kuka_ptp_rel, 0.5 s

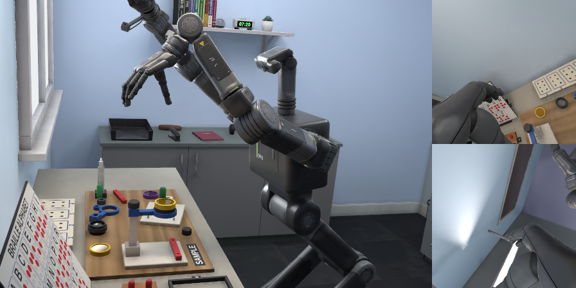R joints 139 29 -93 65 14 4 -43, 599 -89 774, 51 12 85, 29 91 -30, 96, tips 15 -12 123, 21 106 124, 4 106 125, -13 107 122, -28 104 102. L joints 118 18 -50 57 57 -109 27, 595 178 443, 0 0 -100, -100 0 0, 96, tips 15 12 123, 21 -106 124, 4 -106 125, -13 -107 122, -28 -104 102. Torso joints 225. Base. Camera 973 1408 669, -42 -87 -25, -91 41 7

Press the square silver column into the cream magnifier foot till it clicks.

R: PTP_REL {A1 -0.42, A2 -2.99, A3 -2.10, A4 -3.19, A5 15.41, A6 -25.78, A7 12.85}
